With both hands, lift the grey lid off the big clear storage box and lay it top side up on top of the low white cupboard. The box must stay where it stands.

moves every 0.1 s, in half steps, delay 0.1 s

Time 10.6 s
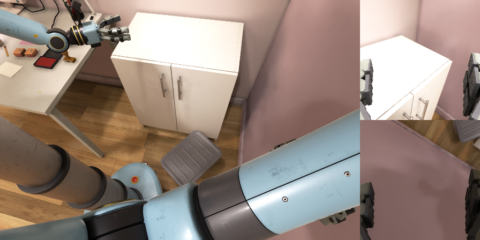C559 R556589271501600500467500594104e485559246 L448600413589508544545491411104e339543372

hold
R500508500500500498500 L502496500497498495500
R498520500499500494500 L504490501489492490500
R498532500499500492500 L506484501482486485500
R498542500498502488500 L508478503475482480500
R498550498498502484500 L507476505469480475500
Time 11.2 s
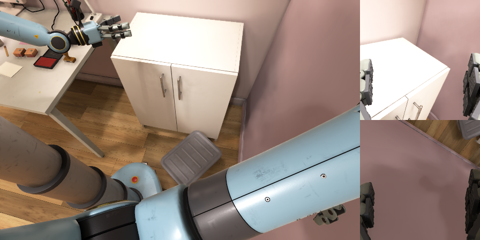C559 R556595271507600499467503594104e481562246 L449597413586504551551475418104e340545369

R497554495497502481500 L507476505464476470500
R497554493497500479500 L503478507462474468500
R497552491497498479500 L501482506462474468500
R496548489495498477500 L501486506462476470500
R498542488495498477500 L501490506460476470500
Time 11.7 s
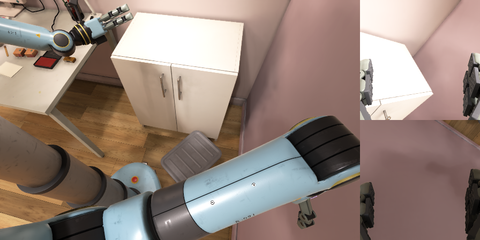C559 R556610269525597496469512594104e467568245 L450592415573503569554435446104e342550360

R498536488496498475500 L499496506460476470500
R498534486494496475500 L499500504460476470500
R498530486494496475500 L500504502460478470500
R500524484494494475500 L500508500460478472500
R500518484494492473500 L502512498458478471500
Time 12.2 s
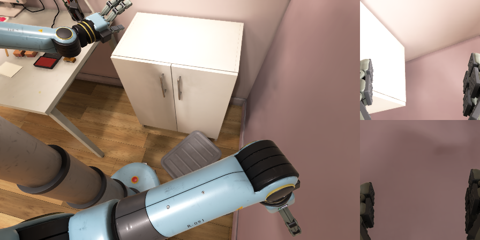C559 R556618266546588492469524592104e454572243 L450592416558513580538409487104e345555354

R500514486492492472500 L503516494458478471500
R500508488492490471500 L505520491458480473500
R500502488492488471500 L506524489456480473500
R500496490490486470500 L510526485456482473500
R499492492490484470500 L513526480455482475500
